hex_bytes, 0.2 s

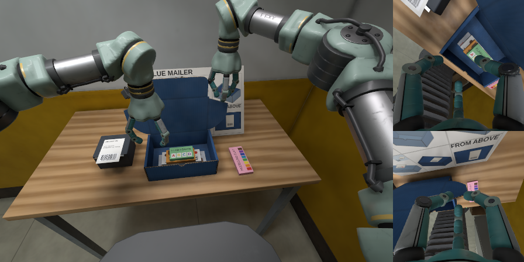R 92 304 526, 0 100 0, 85 0 -53, 24, tips 0 -20 147, 18 10 147, -17 10 147. L -133 361 377, 1 100 1, 17 -1 99, 68, tips 0 43 146, 36 -21 147, -36 -21 146. Base. Camera 1322, 0 67 74, 100 0 0

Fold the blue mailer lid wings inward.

800800800800800800D4780080080080080080080080080092080476280180C90797C8007DC8007F7804805808806805800800800
